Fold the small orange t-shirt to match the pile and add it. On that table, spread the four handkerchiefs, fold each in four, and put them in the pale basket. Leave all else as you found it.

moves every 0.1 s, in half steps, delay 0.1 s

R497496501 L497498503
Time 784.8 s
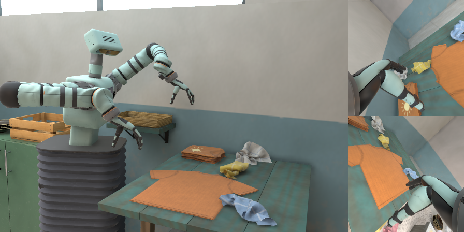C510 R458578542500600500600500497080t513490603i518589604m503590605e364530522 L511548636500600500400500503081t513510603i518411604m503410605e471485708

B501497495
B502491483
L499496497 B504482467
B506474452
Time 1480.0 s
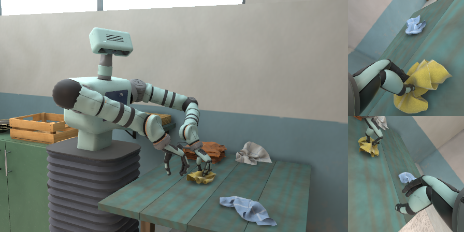C510 R504598529500600500598500518031t513518605i518561605m503561606e419525495 L537626601500600500417500556001t513474605i518461604m504461605e522558685

L500508500
L500504500
L500502500
hold
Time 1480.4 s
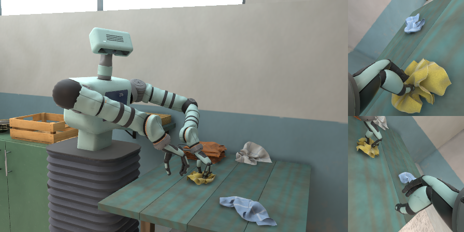C510 R504598529500600500598500518031t513518605i518561605m503561606e419525495 L538627600500600500417500556001t513474605i518461604m504461605e522559684

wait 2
Lt500494498i500499500m499498500
Lt500508500i501482503m499481502
Lt500521500i500467502m500468501
Lt500525500i500463500m501468499
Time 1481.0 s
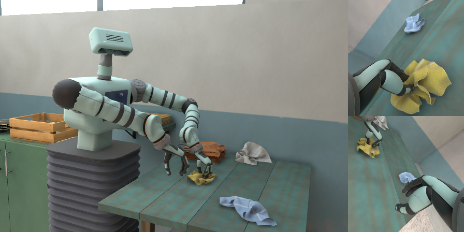C510 R504598529500600500598500518031t513518605i518561605m503561606e419526495 L538628600500600500417500556012t513476605i518453607m503450607e522559684

Lt500523499i499473496m501475497
Lt500516498i499481495
Lt500511498i500491497m500496500
Li501500500
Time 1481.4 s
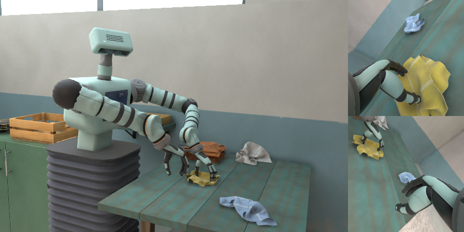C510 R504598529500600500598500518031t513518605i518561605m503561606e419526495 L538628600500600500417500556070t513502604i517419604m504421604e522559684

Lt500503499i501505502
Lt501500500
Lt501498500m500501500
Lt500496501i500503500
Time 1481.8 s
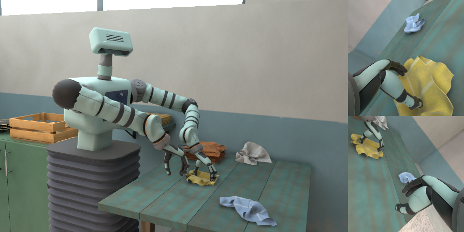C510 R504598529500600500598500518031t513518605i518561605m503561606e419525495 L538628600500600500417500556071t513505603i518422605m504422605e522559684

Lt500490502i500506501m500502500
Lt500488502i500507501m500503500
Lt500492501i500504500
Lt500497500
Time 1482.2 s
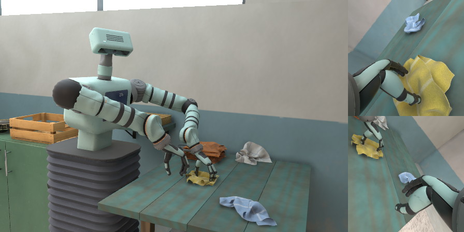C510 R504598529500600500598500518031t513518605i518561605m503561606e419525495 L538628600500600500417500556057t513496605i518428606m504425605e522559684

hold
Lm500501500
hold
hold
Lm500501500
Lt500501500
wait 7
L497492501t500499500i500501500m500501500
L497486501t500494500i500504500m500502500
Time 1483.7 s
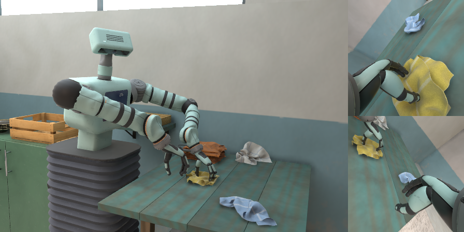C510 R504598529500600500598500518031t513518605i518561605m503561606e419525495 L538628600499600500417500556055t513495605i518429605m504427605e522559684

L499480502t500492500i500505500m500503500
L499474502501502498500t500493500i500505500m500503500
L499470504500506500500t500503500i500496500m499500500
L500466504500510500500m500499500
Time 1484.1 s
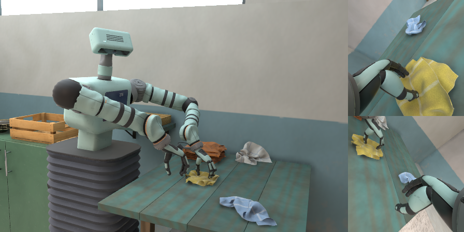C510 R504598529500600500598500518031t513518605i518561605m503561606e419525495 L538623600500600500418500557044t513488605i518434605m504430605e522556686

L502466507498512499500
L500480506500508500500m500499500
hold
hold
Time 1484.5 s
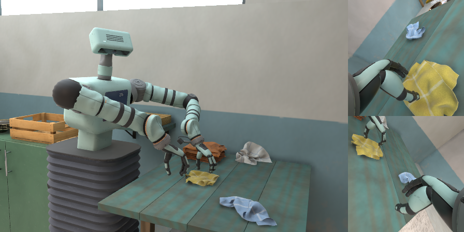C510 R504598529500600500598500518031t513518605i518561605m503561606e419525495 L538618601500600500422500563053t513493605i518428605m504428605e523552688

R502500516500504500500t500498500i500502500m500502499 L505482510t500499499i500503500m500503500
R506502534500508500500 L512464520500502500500t500497499i500505500m500505500
R512506552500512500500 L517452528500504500500t500496500i500505500m500505500
R515510566498516499500 L521444534500504500500t500495500i500504500m500504500
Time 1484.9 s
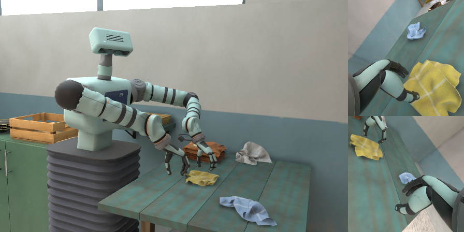C510 R505599534500600501599500514034t513516604i518563605m503563605e424528496 L540614604500600500423500563048t513491604i518432605m503432605e523548692

R517514573498516499500 L524448533t500495500m500501500
R516516575500514500500 L525456529t500499500m500501500
R516518579500512500500 L524462527t500499500i500502500m500501500
R517520582501512498500 L525466525i500501500
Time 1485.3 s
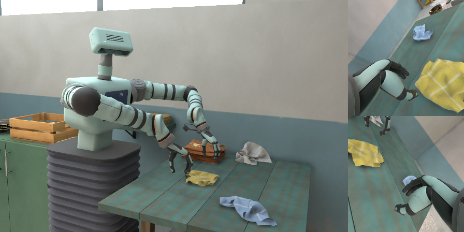C510 R509603550500600500600500502034t513516604i518563605m503563605e438534501 L546603611500600500424500564041t513487604i518434605m503434605e522540699

R517520584501512498500e571532543 L525470525
R517520584499510497500e572532552 L525472523i500499500
R517522582499510497500e567532554 L526472521498498499500
R515524577501512498500e561532558 L523472518
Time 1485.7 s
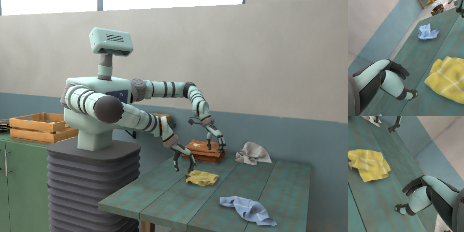C510 R514608568501600500600499493034t513516604i518563605m503563605e453541511 L552597616500600500423500564040t513487604i518435605m503435605e520536703

R514524570501512498500 L519476516
R511524560501512498500 L518478515
R509524549501512498500 L516478513
R507524537501510498500 L513478510
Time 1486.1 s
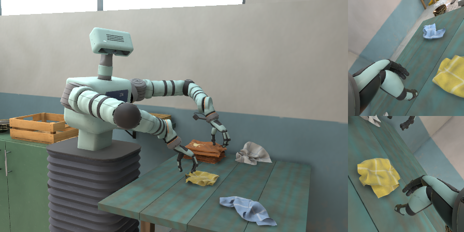C510 R517614583501600500599499484034t513516604i518563605m503563605e463548523 L557593619500600499423501564040t513487604i518435605m503435605e519533705

R504524527500506500500 L510480508
R502522518 L508482507
R501522513501502498500 L506482507
R500522511 L504484506
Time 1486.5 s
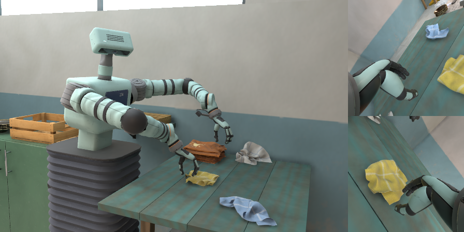C510 R519620589501600500598499480034t513516604i518563605m503563605e466553529 L560589622500600499423500564040t513487604i518435605m503435605e519531707

R500518506 L501488503
R499512502500502500500 L499490502
R497506501
hold
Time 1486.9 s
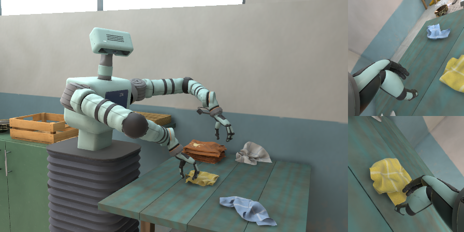C510 R519624590501600500598499478034t513516604i518563605m503563605e466556531 L560587622500600499423500564040t513487604i518435605m503435605e518531707

hold
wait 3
R499498497 L495496496
hold
R499496497
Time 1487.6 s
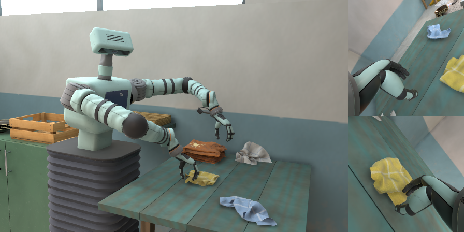C510 R519625590501600500598499478034t513516604i518563605m503563605e466556531 L560587622500600499423500564040t513487604i518435605m503435605e519531707

hold
hold
R497502501500504500500
R497506501500508500500
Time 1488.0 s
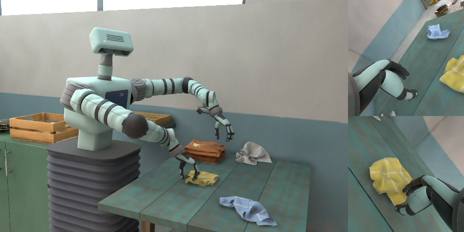C510 R519625590501600500597499477034t513516604i518563605m503563605e466557531 L560587622500600499423500564040t513487604i518435605m503435605e519531707

R497510501500514500500
R497512501500518500500e507510520
R497510503500516500500
R497506501498512499500
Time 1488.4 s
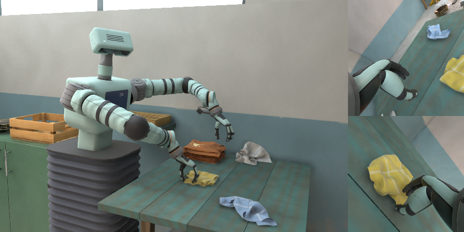C510 R520628591501600500594499466034t513516604i518563605m503563605e467559534 L560587622500600499423500564040t513487604i518435605m503435605e519531707

R497504501
hold
hold
R499504497502500501500t500503500i500498500m500498500
Rt500506500i500496500m500496500
